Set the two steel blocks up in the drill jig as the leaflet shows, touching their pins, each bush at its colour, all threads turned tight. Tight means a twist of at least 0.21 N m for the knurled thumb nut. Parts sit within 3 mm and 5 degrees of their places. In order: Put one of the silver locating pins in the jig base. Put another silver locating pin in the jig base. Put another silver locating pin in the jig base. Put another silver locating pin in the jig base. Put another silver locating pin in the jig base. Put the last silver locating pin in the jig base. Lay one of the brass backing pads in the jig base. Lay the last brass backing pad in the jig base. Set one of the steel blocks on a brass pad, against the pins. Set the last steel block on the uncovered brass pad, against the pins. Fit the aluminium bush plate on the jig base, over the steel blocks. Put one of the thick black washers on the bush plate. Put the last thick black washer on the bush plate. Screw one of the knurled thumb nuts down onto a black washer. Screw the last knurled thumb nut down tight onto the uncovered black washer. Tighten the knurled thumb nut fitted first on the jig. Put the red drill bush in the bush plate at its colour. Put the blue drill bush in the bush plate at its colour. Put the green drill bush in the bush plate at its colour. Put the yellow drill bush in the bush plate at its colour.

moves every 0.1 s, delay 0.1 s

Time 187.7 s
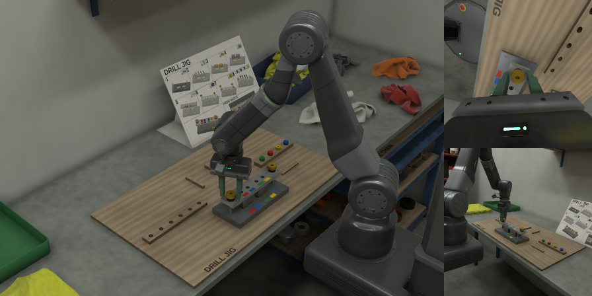C533 R506766591500600500400500504038e546629562

R501499500500443500500
R501500500500445500500
R501500500500452500500
R501499500500461500462
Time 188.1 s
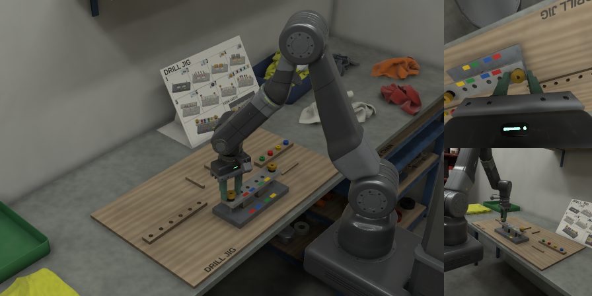C533 R506766591501600500423501436038e546629562

R501499500500475501500
R501499500500488501500
R501499500500495500500
hold
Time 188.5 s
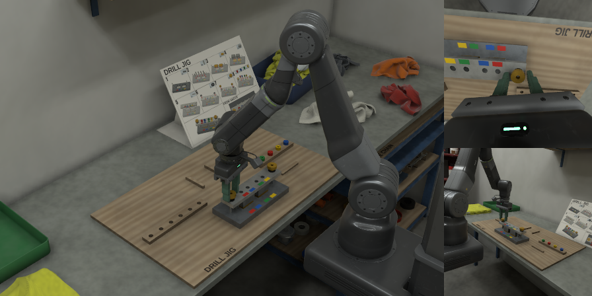C533 R506766591500600500448500415027e546629562

hold
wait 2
R501500500500518500500
R501500500500537500500
R501500500500549500500
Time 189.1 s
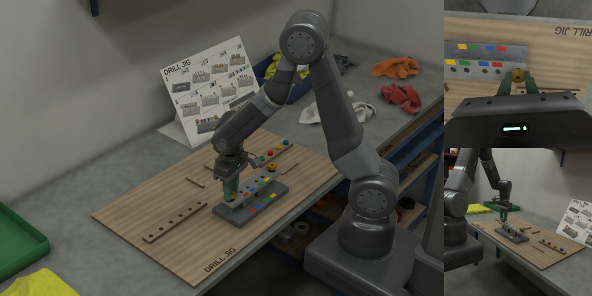C533 R506766591500600500433500426027e546629562

R501500500500554500500
R501500500500556500500
R501500500500557500500
R501500500500557500500
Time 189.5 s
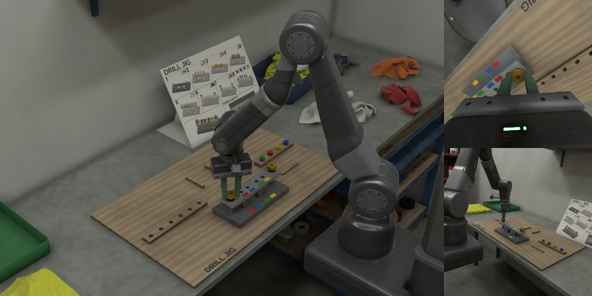C533 R506766591500600500401500487027e546629562

R501500500500557500500
R501500500500557500500
R501500500500557500500
R500500500500557500500
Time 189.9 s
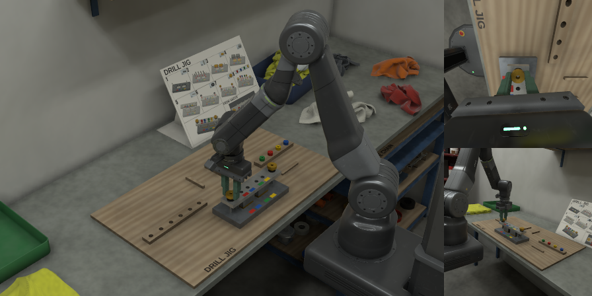C533 R506766591500600500434500575027e546629562

R500500500500557500500
R500500500500557500500
R500500500500557500500
R500500500500557500500
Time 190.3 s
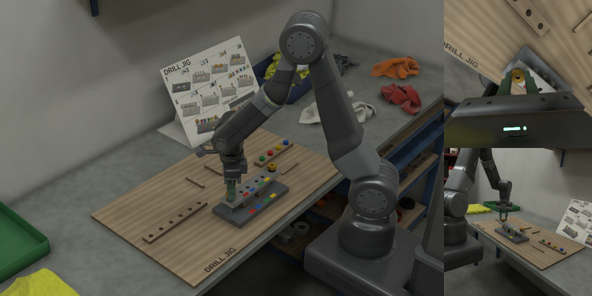C533 R506766591500600500514500599027e546629562

R500500500500557500500
R501500500500557500500
R501500500500556500500
R501500500500556500500
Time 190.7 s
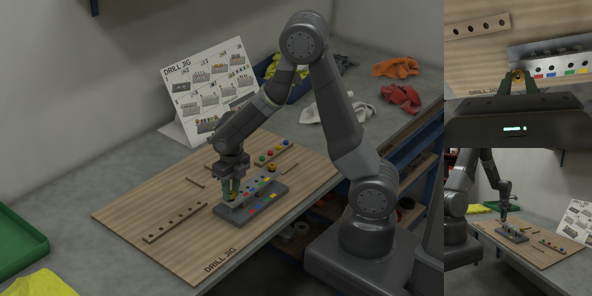C533 R506766591500600500578500562027e546629562

R501500500500557500500
R501500500500557500500
R501500500500557500500
R501500500500557500500
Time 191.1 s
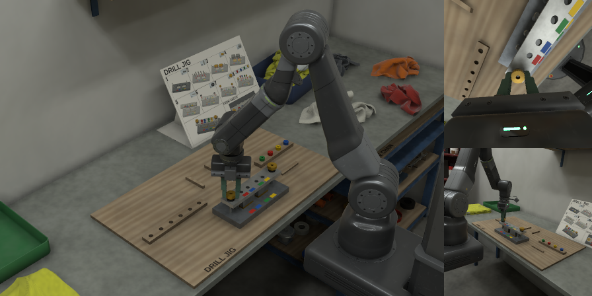C533 R506766591500600500596500471027e546629562

R501500500500557500500
R501500500500557500500
R501500500500556500500
R501500500500549500500
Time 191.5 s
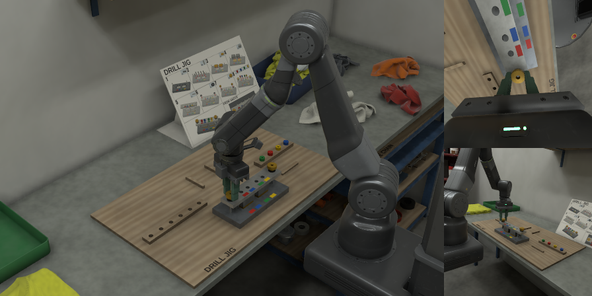C533 R506766591500600500549500413027e546629562

R501500500500538500511
R501500500500522500500
hold
hold
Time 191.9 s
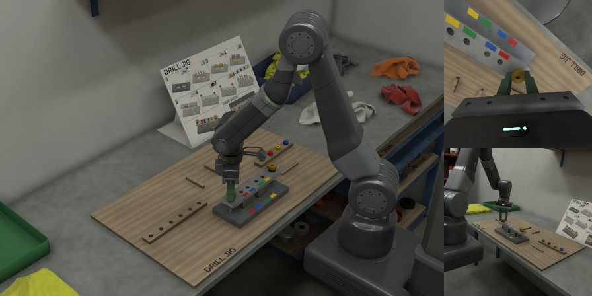C533 R506766591500600500494500400027e546629562

hold
hold
R501499500500497500500
R501499500500482500500
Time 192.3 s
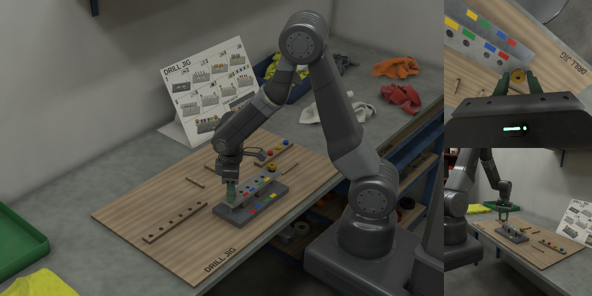C533 R506766591500600500494500400038e546629562

R500499500500465500500
R500500500500453500500
R501500499500447500500
R501499499500444500500
